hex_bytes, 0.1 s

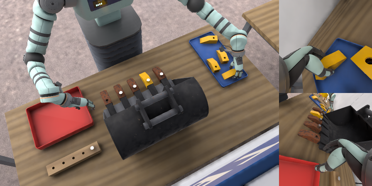R -304 925 379, 0 100 -2, 100 0 1, 53, tips 13 6 105, 20 71 105, 6 72 105. L 481 1027 617, 0 100 0, -27 0 96, 34, tips 13 -15 105, 18 -62 106, 4 -62 106. Base. Camera 1051, -4 90 44, 100 4 0

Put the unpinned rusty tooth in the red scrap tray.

8C49128187FF7FB6C65908008008008008008008008008008008017EF800800800C6E800800800800800800800800800800800800
